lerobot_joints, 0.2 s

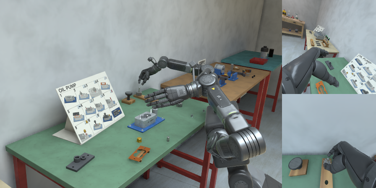R joints -9 122 33 74 105 -53 59, 664 -493 118, 33 35 -88, 73 -68 0, 15, tips 15 25 124, 15 67 125, 6 44 74, -10 40 66, -21 39 59. L joints 46 121 40 130 90 -85 131, 409 298 309, 82 -28 -49, -40 -90 -16, 96, tips 15 12 123, 21 -106 124, 4 -106 125, -13 -107 122, -28 -104 102. Torso joints 78. Base. Camera 205 1412 714, 22 -92 -33, -97 -25 5
{"right_j1.pos": -9.3, "right_j2.pos": 122.1, "right_j3.pos": 33.4, "right_j4.pos": 73.9, "right_j5.pos": 104.9, "right_j6.pos": -52.7, "right_j7.pos": 58.8, "right_grip.pos": 15, "right_thumb_x.pos": 14.7, "right_thumb_y.pos": 25.4, "right_thumb_z.pos": 124.4, "right_index_x.pos": 14.9, "right_index_y.pos": 67.0, "right_index_z.pos": 125.1, "right_middle_x.pos": 6.1, "right_middle_y.pos": 43.5, "right_middle_z.pos": 74.1, "right_ring_x.pos": -10.1, "right_ring_y.pos": 40.4, "right_ring_z.pos": 66.1, "right_little_x.pos": -21.4, "right_little_y.pos": 39.2, "right_little_z.pos": 59.5, "left_j1.pos": 45.6, "left_j2.pos": 121.1, "left_j3.pos": 39.8, "left_j4.pos": 129.7, "left_j5.pos": 90.3, "left_j6.pos": -84.9, "left_j7.pos": 131.4, "left_grip.pos": 100, "left_thumb_x.pos": 15.0, "left_thumb_y.pos": 12.0, "left_thumb_z.pos": 123.1, "left_index_x.pos": 21.1, "left_index_y.pos": -105.6, "left_index_z.pos": 124.2, "left_middle_x.pos": 4.0, "left_middle_y.pos": -106.2, "left_middle_z.pos": 125.3, "left_ring_x.pos": -12.6, "left_ring_y.pos": -106.9, "left_ring_z.pos": 121.5, "left_little_x.pos": -28.2, "left_little_y.pos": -104.4, "left_little_z.pos": 102.2, "t1.pos": 78.3, "forward.pos": 0.0, "left.pos": 0.0, "turn_left.pos": 0.0}

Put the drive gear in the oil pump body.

{"right_j1.pos": -13.8, "right_j2.pos": 123.1, "right_j3.pos": 34.6, "right_j4.pos": 69.2, "right_j5.pos": 107.1, "right_j6.pos": -51.2, "right_j7.pos": 55.1, "right_grip.pos": 15, "right_thumb_x.pos": 14.7, "right_thumb_y.pos": 25.3, "right_thumb_z.pos": 123.8, "right_index_x.pos": 14.6, "right_index_y.pos": 67.5, "right_index_z.pos": 125.1, "right_middle_x.pos": 6.0, "right_middle_y.pos": 43.4, "right_middle_z.pos": 74.1, "right_ring_x.pos": -10.1, "right_ring_y.pos": 40.4, "right_ring_z.pos": 66.1, "right_little_x.pos": -21.2, "right_little_y.pos": 39.2, "right_little_z.pos": 59.5, "left_j1.pos": 45.7, "left_j2.pos": 121.1, "left_j3.pos": 39.8, "left_j4.pos": 129.7, "left_j5.pos": 90.3, "left_j6.pos": -84.9, "left_j7.pos": 131.4, "left_grip.pos": 100, "left_thumb_x.pos": 15.0, "left_thumb_y.pos": 11.9, "left_thumb_z.pos": 123.1, "left_index_x.pos": 21.1, "left_index_y.pos": -105.6, "left_index_z.pos": 124.2, "left_middle_x.pos": 4.0, "left_middle_y.pos": -106.2, "left_middle_z.pos": 125.3, "left_ring_x.pos": -12.6, "left_ring_y.pos": -106.9, "left_ring_z.pos": 121.5, "left_little_x.pos": -28.2, "left_little_y.pos": -104.4, "left_little_z.pos": 102.2, "t1.pos": 78.3, "forward.pos": -0.2, "left.pos": 0.0, "turn_left.pos": 0.0}
